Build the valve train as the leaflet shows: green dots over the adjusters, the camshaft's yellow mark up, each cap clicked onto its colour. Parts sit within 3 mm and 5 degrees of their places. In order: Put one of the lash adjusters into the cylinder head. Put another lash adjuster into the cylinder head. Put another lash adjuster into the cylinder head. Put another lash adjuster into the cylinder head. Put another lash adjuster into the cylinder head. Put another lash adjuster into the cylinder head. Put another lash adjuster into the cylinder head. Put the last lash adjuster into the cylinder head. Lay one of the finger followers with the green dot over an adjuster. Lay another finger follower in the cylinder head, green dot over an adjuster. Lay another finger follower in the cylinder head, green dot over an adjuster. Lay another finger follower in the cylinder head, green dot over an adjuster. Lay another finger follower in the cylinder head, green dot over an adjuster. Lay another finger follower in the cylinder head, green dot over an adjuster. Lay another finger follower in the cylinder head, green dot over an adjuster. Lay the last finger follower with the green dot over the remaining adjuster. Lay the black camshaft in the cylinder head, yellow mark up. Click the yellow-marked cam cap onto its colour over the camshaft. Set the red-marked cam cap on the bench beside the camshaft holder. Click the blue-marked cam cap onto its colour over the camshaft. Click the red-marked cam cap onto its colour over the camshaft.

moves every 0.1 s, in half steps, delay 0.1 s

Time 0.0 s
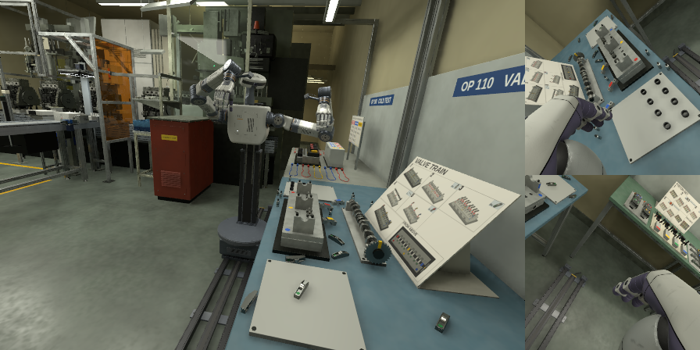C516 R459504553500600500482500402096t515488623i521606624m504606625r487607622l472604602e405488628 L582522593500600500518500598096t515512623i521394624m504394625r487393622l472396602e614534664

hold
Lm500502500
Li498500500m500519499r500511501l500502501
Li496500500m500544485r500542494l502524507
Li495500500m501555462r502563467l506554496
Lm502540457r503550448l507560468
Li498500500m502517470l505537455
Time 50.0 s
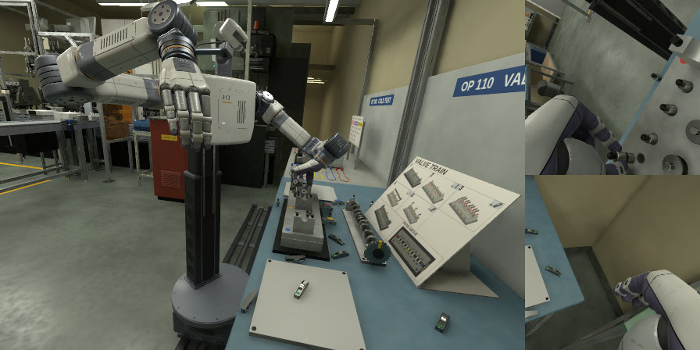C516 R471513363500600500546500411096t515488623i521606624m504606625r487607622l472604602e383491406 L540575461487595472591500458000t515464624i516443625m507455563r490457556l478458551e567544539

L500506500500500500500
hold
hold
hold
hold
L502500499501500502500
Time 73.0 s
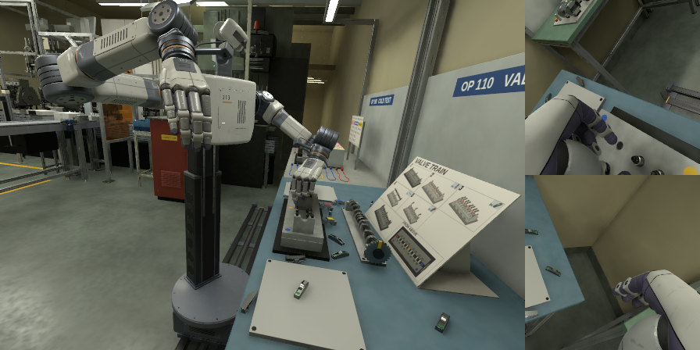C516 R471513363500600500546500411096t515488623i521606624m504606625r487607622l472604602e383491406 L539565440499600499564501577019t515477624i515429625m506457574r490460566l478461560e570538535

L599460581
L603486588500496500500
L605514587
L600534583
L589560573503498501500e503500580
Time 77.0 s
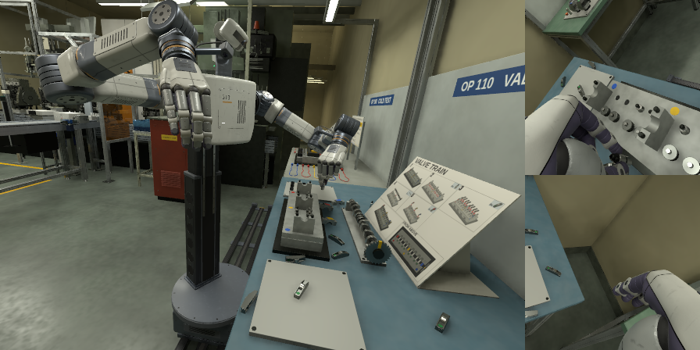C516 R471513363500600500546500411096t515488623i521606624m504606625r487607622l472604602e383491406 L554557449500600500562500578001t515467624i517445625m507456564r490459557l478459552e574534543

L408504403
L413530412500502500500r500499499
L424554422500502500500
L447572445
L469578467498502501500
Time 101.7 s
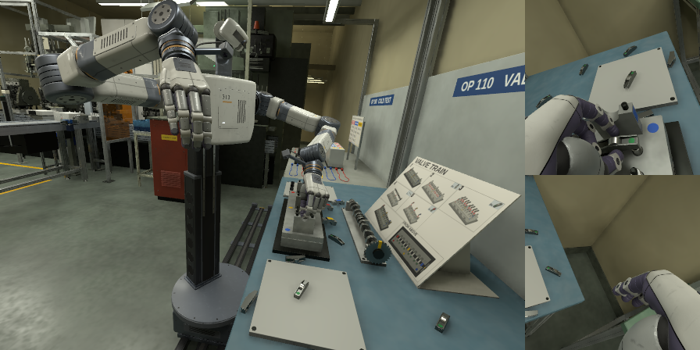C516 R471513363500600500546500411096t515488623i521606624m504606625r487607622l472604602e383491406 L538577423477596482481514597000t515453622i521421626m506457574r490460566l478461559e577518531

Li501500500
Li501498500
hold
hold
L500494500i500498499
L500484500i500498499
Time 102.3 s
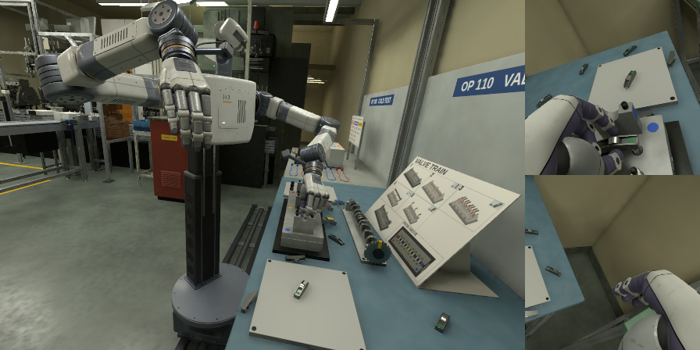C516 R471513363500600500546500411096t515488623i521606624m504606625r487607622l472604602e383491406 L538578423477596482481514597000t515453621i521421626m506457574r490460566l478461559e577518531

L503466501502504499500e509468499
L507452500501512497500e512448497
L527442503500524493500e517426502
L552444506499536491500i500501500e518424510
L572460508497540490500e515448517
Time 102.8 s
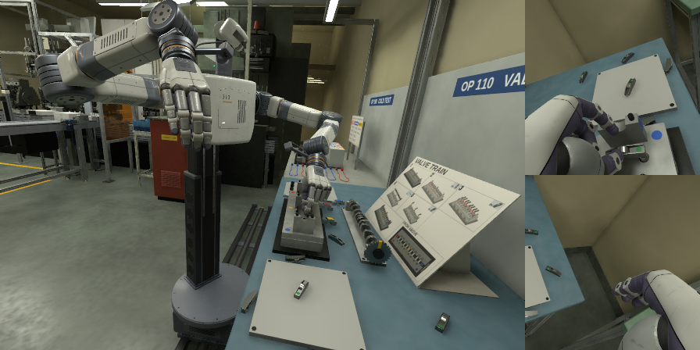C516 R471513363500600500546500411096t515488623i521606624m504606625r487607622l472604602e383491406 L541568424479596485491514599000t515453621i521419625m506457574r490460566l478461559e580506531

L577480508495542491500e508490518
L580498509495544491500e501536518
L582516510495550491500e491574508
L583534511494554490500
L576558511491556489500
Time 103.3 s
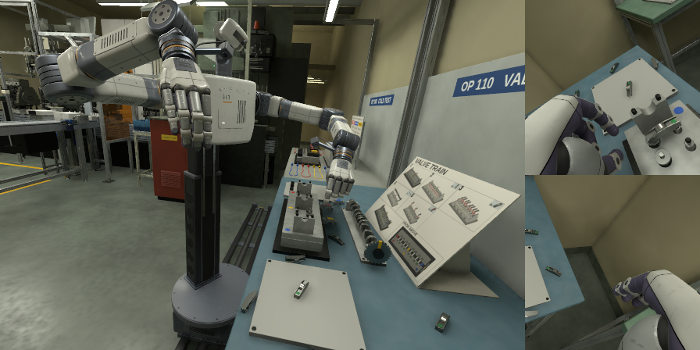C516 R471513363500600500546500411096t515488623i521606624m504606625r487607622l472604602e383491406 L560566426481597489528516595000t515453621i521420625m506457574r490460566l478461559e580513534

L565574508489556490500
L545588506490552492500
L527588503491544493500
L511572503494530494500
L504552502495518496500
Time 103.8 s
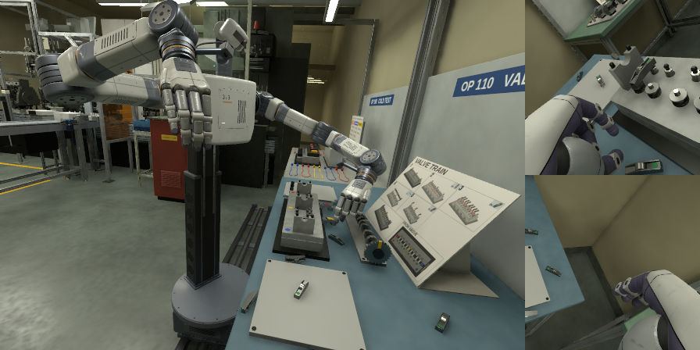C516 R471513363500600500546500411096t515488623i521606624m504606625r487607622l472604602e383491406 L571582428482598489562520576000t515453621i521420625m506457574r490460566l478461559e572524524

L501530502
L502518499
hold
hold
L500500500
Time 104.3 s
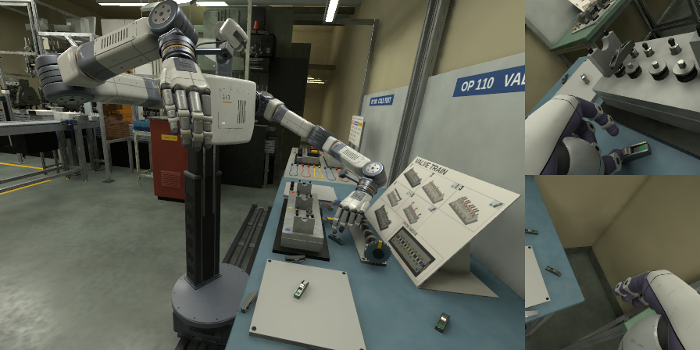C516 R471513363500600500546500411096t515488623i521606624m504606625r487607622l472604602e383491406 L572590428483598488568520570000t515453621i521420625m506457574r490460566l478461559e568528519

hold
hold
L501512502
L502522503
L501530502
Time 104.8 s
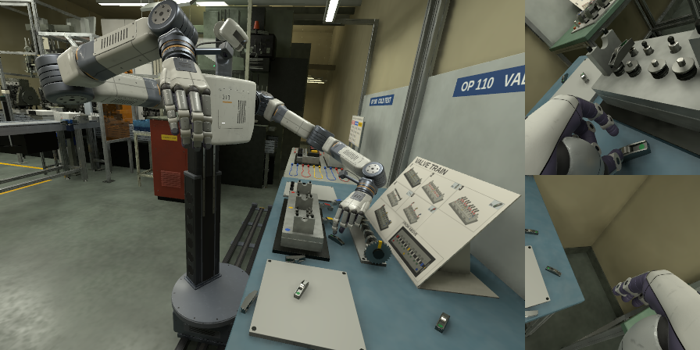C516 R471513363500600500546500411096t515488623i521606624m504606625r487607622l472604602e383491406 L572592428483598488568520570000t515453621i521420625m506457574r490460566l478461559e567529519

L502526499
L500522500
L500516500
L500510500
hold
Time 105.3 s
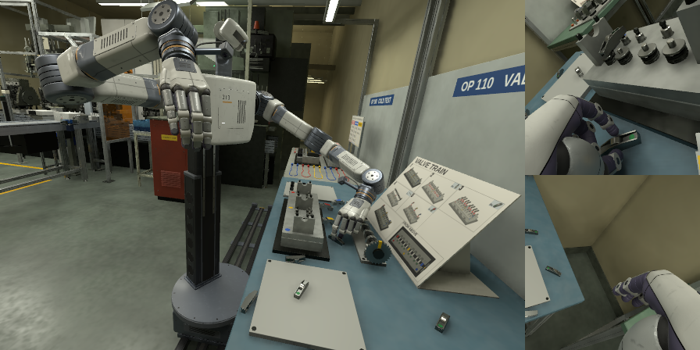C516 R471513363500600500546500411096t515488623i521606624m504606625r487607622l472604602e383491406 L572597428483598488568520570000t515453621i521420625m506457574r490460566l478461559e564530516

L500502500
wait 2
Li501502501
Lt501494497
Li500503500
Lt501496498i500504500
Li499504500
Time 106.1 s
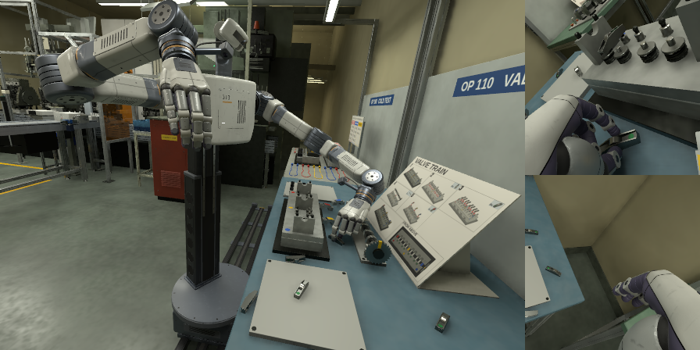C516 R471513363500600500546500411096t515488623i521606624m504606625r487607622l472604602e383491406 L572597428483598488568520570000t516448619i522423626m506457574r490460566l478461559e564530516

Lt500499500
Lt500498499i499504500
Lt501497499i500504500
Lt501496499
Lt502496498
Lt502495498
hold
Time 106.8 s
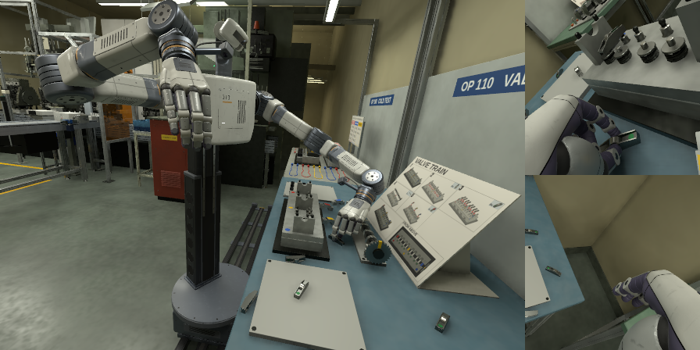C516 R471513363500600500546500411096t515488623i521606624m504606625r487607622l472604602e383491406 L572597428483598488568520570000t517447619i522424627m506457574r490460566l478461559e564530516

hold
L500494500
L500484500
L501466502500496500500e526484524
L499448503498492501500e536478541
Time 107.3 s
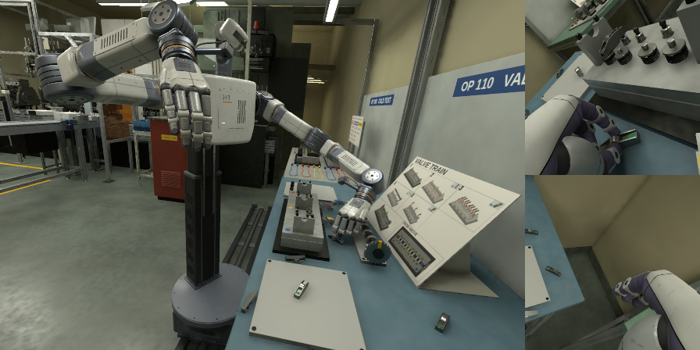C516 R471513363500600500546500411096t515488623i521606624m504606625r487607622l472604602e383491406 L572595428483598488568520570000t517446619i522424627m506457574r490460566l478461559e566529518

L497428506498484501500e549472564
L492412514498476504500e554470580
L483402526496468505500e558462603
L472398540496462505500
L457408558496458505500
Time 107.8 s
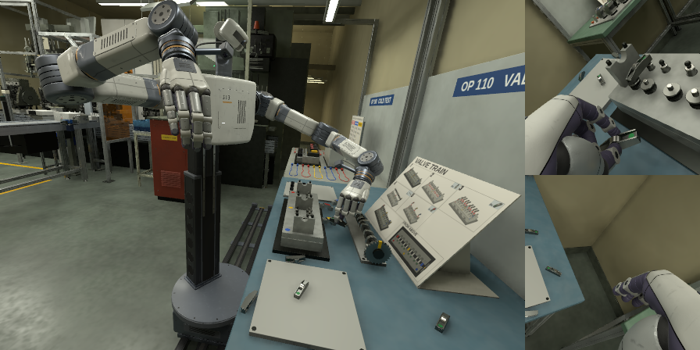C516 R471513363500600500546500411096t515488623i521606624m504606625r487607622l472604602e383491406 L571576431484597484554522581000t517446619i522424627m506457574r490460566l478461559e579521538

L443422573494456506500
L437444581494458506500
L436464580494462506500
L438482576496466505500
L437498574496468505500e494510580
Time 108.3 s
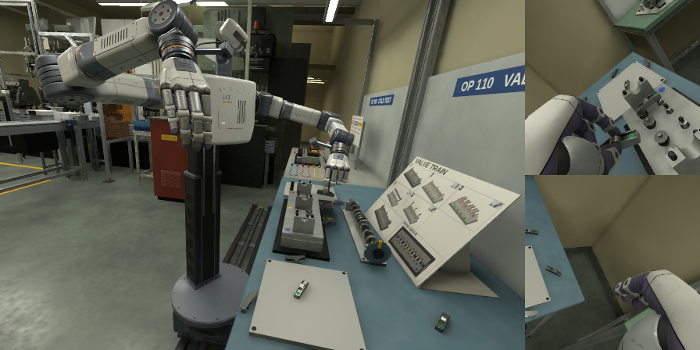C516 R471513363500600500546500411096t515488623i521606624m504606625r487607622l472604602e383491406 L558562448489596475523527593000t517446619i522424627m506457574r490460566l478461559e585509564

L438512576496468505500e482548580
L447530568496470505500e475564568
L464550549497472502500
L480556528498480501500
L490550511498488501500
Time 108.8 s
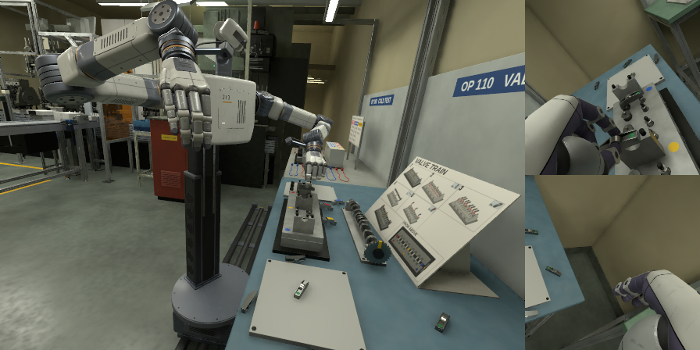C516 R471513363500600500546500411096t515488623i521606624m504606625r487607622l472604602e383491406 L546568464493595469499531595000t517446619i522424627m506457574r490460566l478461559e580522578

L497532502
L500520500
L500510500
hold
hold
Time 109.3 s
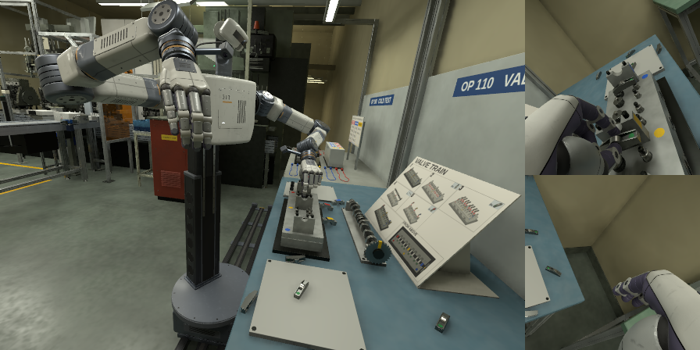C516 R471513363500600500546500411096t515488623i521606624m504606625r487607622l472604602e383491406 L546574464494595468496532595000t517446619i522424627m506457574r490460566l478461559e579525579

hold
L503506498504502500500
L504512500504506500500
L504516500504504500500
L503514501
L500512500
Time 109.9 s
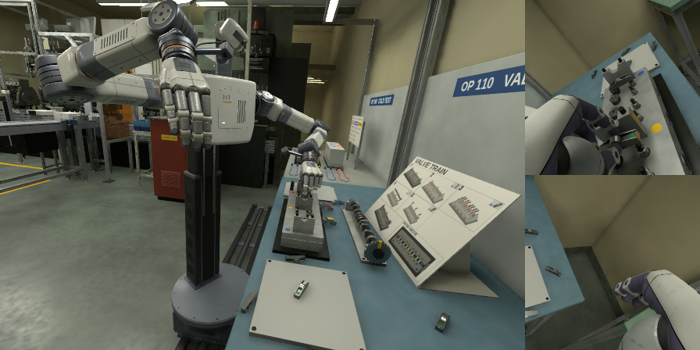C516 R471513363500600500546500411096t515488623i521606624m504606625r487607622l472604602e383491406 L546576464493595471498529596000t517446619i522424627m506457574r490460566l478461559e579525578

L500510500
L500506500
L500504500
hold
hold
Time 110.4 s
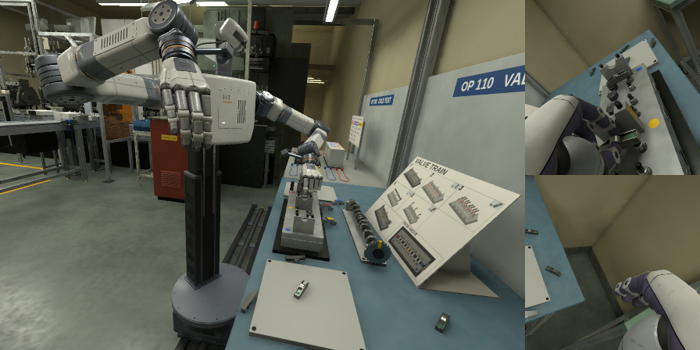C516 R471513363500600500546500411096t515488623i521606624m504606625r487607622l472604602e383491406 L546578464493595471498529596000t517446619i522424627m506457574r490460566l478461559e579525578

hold
Lt499507503i500498500
Lt498510504i500496500
Lt498511504i500496500
Lt499503501i500498500
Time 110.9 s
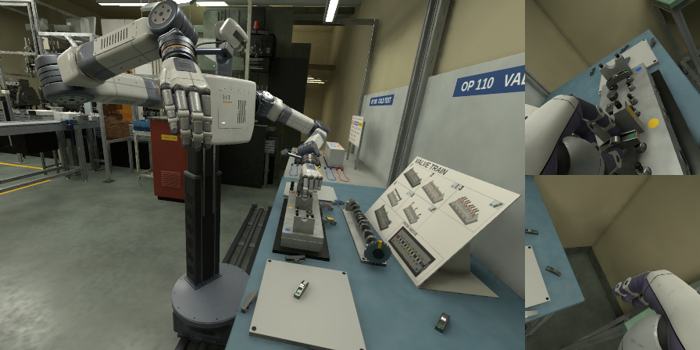C516 R471513363500600500546500411096t515488623i521606624m504606625r487607622l472604602e383491406 L546578464493595471498529596000t516453622i522422627m506457574r490460566l478461559e579525578

Lt501497499
Lt501495498
hold
Lt501498499
hold
Lt500499500
hold
Li499498499
hold
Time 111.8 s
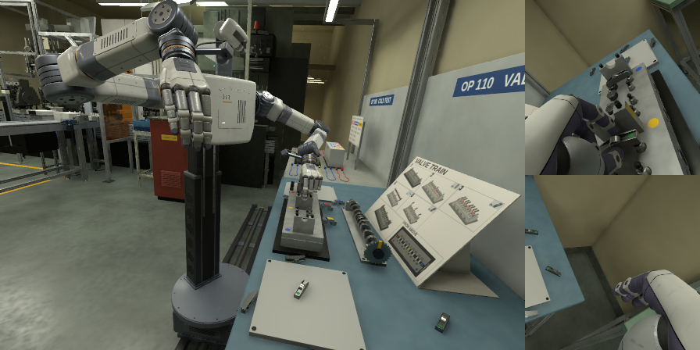C516 R471513363500600500546500411096t515488623i521606624m504606625r487607622l472604602e383491406 L546578464493595471498529596000t516450621i521421626m506457574r490460566l478461559e579525578

L500496500
L500488500i500500501
L500474500i501502501
L503458501503496501500i502502501
L508438505504488500500
L515420510504482500500t500501500i500498499
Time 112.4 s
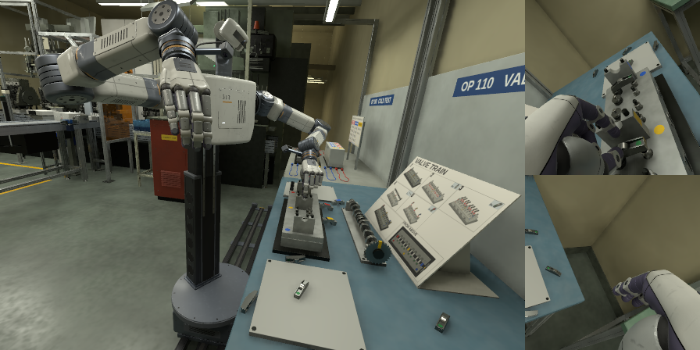C516 R471513363500600500546500411096t515488623i521606624m504606625r487607622l472604602e383491406 L547571464494596472495528596000t516450621i523423627m506457574r490460566l478461559e580522578

L530408519506476499500t500502500i499498499e512452512
L549400532509470499500i499498499
L568402544512462500500i499498499
L583416553513460502500
L594432561513456502500
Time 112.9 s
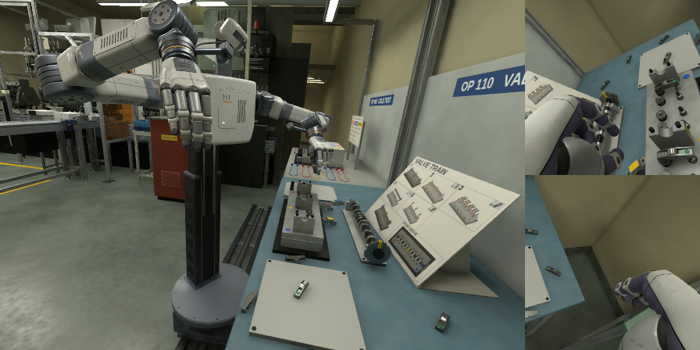C516 R471513363500600500546500411096t515488623i521606624m504606625r487607622l472604602e383491406 L557551471500597477473522594000t516452621i521420625m506457574r490460566l478461559e582512582

L603446565513456502500
L607458567513454502500
L611466569514454504500
L611476569514454504500
L613482570512456505500
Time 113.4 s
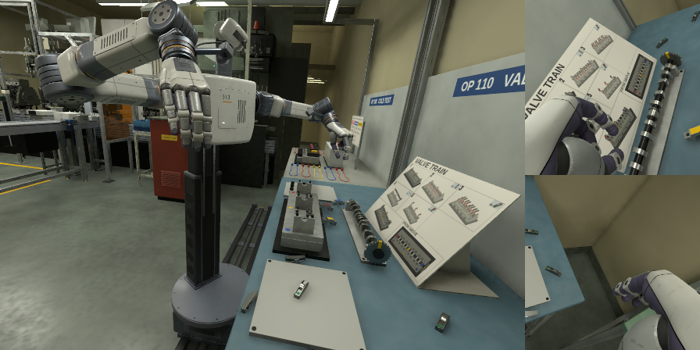C516 R471513363500600500546500411096t515488623i521606624m504606625r487607622l472604602e383491406 L585539489504599489437511577000t516452621i521420625m506457574r490460566l478461559e579502596

L613486570510458506500e487476529
L614490572510460506500
L608494569509464507500
L597500561508470505500
L578504549505476504500
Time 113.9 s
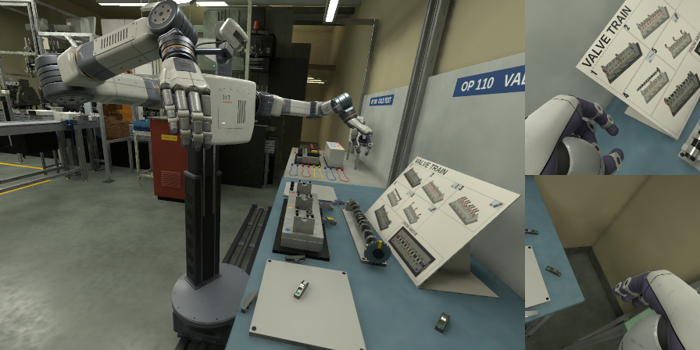C516 R471513363500600500546500411096t515488623i521606624m504606625r487607622l472604602e383491406 L611537506501600497416502555000t516452621i521420625m506457574r490460566l478461559e576498602

L558508535504484502500
L537510523503490501500
L520512511
L510510506502496499500
L504506502
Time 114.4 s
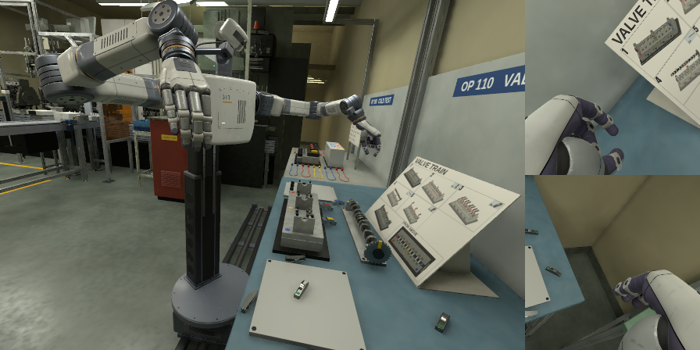C516 R471513363500600500546500411096t515488623i521606624m504606625r487607622l472604602e383491406 L619539511500600500412500548000t516452621i521420625m506457574r490460566l478461559e575499603

hold
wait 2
Ri499500500m500493500r500499500
Ri497500500m500467494r500480501l501492504
Ri495500500m501445473r501448487l503463506
Ri495500500m502450457r502438457l507439486
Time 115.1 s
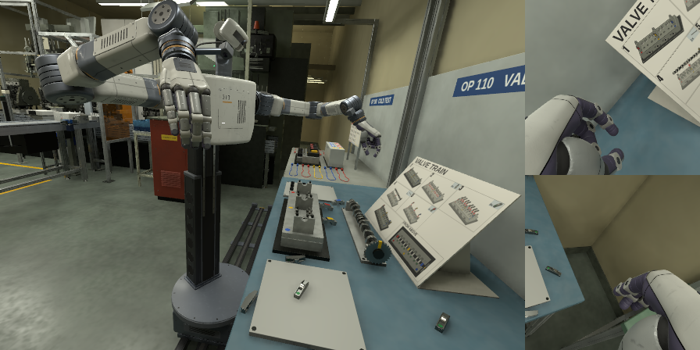C516 R471513363500600500546500411085t515488623i518605624m504570617r488581621l473590608e383491406 L620539511500600500412500547000t516452621i521420625m506457574r490460566l478461559e575499603

Rm502473461r502460447l506448460
Rl504475456
Rm500498493r501499488l500497475
Rm500500495r500500498l501500492
Rr500500498l501500498
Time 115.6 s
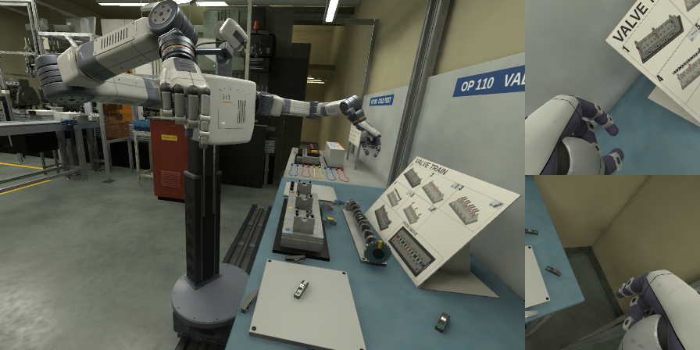C516 R471513363500600500546500411072t515488623i515605624m506543577r490540570l479539564e383491406 L620539511500600500412500547000t516452621i521420625m506457574r490460566l478461559e575499603

Rr500500498l500500496
R503500501502500499500r500500498
R506502503502502496500r500500498l500500498
R513504506505504492500
R519506509508506486500
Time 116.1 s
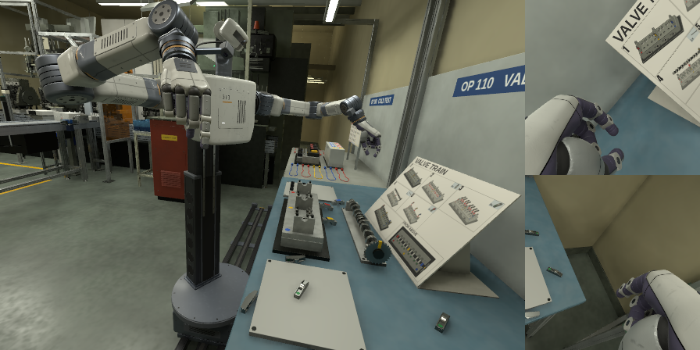C516 R472513364502600502545500411072t515488623i515605624m506544575r490540566l479539560e383491406 L620539511500600500412500547000t516452621i521420625m506457574r490460566l478461559e575499603

R526508513512508481500
R531508514516510476500
R536510518520512472500
R544508523525514467500e499496503
R548508527530516464500
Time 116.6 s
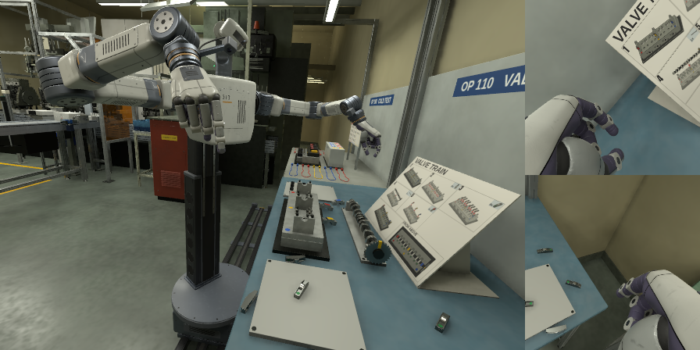C516 R481515368523596514538505408072t515488623i515605624m506544574r490540566l479539560e383492406 L620539511500600500412500547000t516452621i521420625m506457574r490460566l478461559e575499603

R552504530535520461500
R555502530541524460500
R558498531546526456500e500504500
R558496531551530453500e498502501
R556490532558532452500e497502502
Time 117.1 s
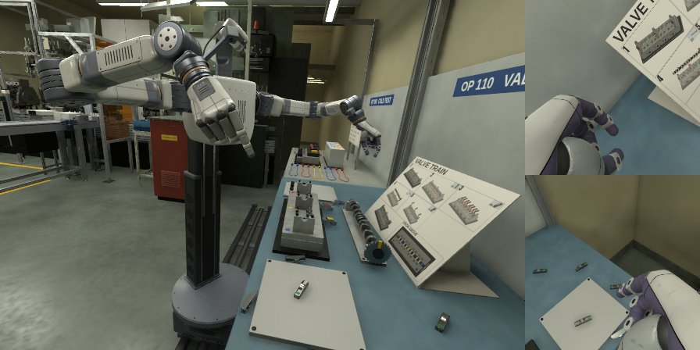C516 R494515375554577534526523406072t515488623i515605624m506544574r490540566l479539560e383492406 L620539511500600500412500547000t516452621i521420625m506457574r490460566l478461559e575499603

R554486529565536452500e498504501
R554480524574538452500e500504500
R550478517580540451500e500508500
R545476509587542451500e500510500
R538472501594542451500e499508498
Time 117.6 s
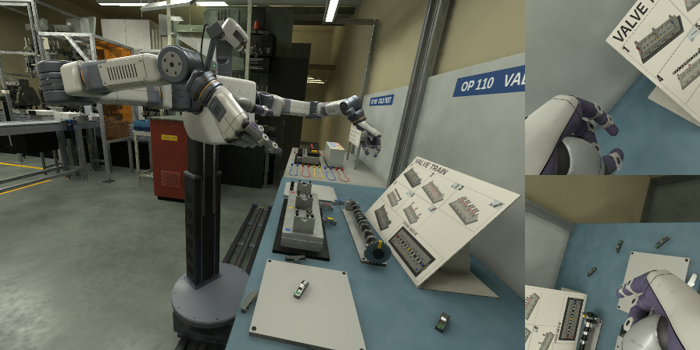C516 R509508381590518540517570430072t515488623i515605624m506544574r490540566l479539560e383494406 L620539511500600500412500547000t516452621i521420625m506457574r490460566l478461559e575499603

R534470494602544452500e501506497
R529470485608544450500e501506497
R525474476617544450500e505508497
R525474464628544445500e510508494
R523478456636544443500
